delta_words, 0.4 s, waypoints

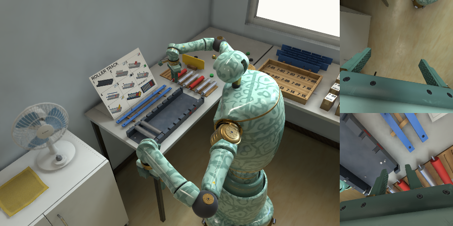R -24 1068 1459, 0 100 0, -39 0 92, 40. L -129 1030 672, -1 100 1, 82 1 -58, 110. Base. Camera 1998, -3 69 73, 100 5 0

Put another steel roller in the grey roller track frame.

R right 55 down 14 away 124 ccw 22 L right 0 tipaway 0 B500500500
